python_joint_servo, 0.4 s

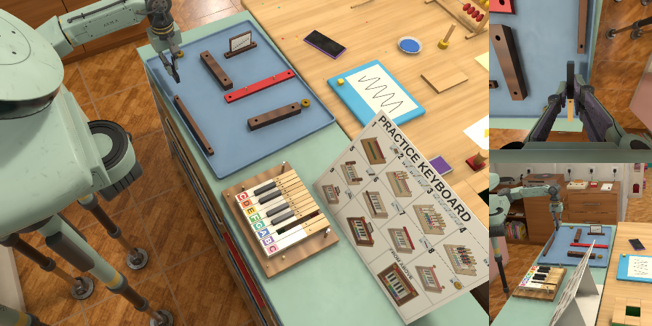R joints -110 102 78 111 -105 -96 -97, 500 353 100, 1 1 -100, -100 -5 -1, 11. Torso joints 536. Base. Camera 293 -545 1012, 23 45 -86, 89 -46 0
arm.servo_j([-1.913, 1.780, 1.363, 1.944, -1.837, -1.678, -1.687])
arm.gripper.move(0.011)
torso.move(0.536)
base.move(0.000, 0.000, 0.000)

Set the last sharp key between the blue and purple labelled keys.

arm.servo_j([-1.827, 1.830, 1.246, 2.126, -1.966, -1.698, -1.756])
arm.gripper.move(0.000)
